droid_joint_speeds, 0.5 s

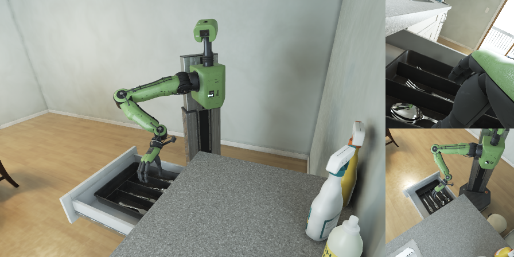R joints -40 85 128 -68 125, 408 -440 849, 34 -6 -94, 60 -75 27, 81, tips 16 -1 124, 21 95 125, 4 95 125, -13 96 122. Torso joints 646. Camera 1240 -481 1471, -86 26 -43, 32 95 -6

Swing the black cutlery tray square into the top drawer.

[-0.11, 0.50, 0.21, -0.32, 0.50, 0.15, 0.000, 0.000, 0.000, 0.000, 0.000, 0.000, 0.000, 0.000, 0.000, 0.000, 0.000, 0.000, 0.000]
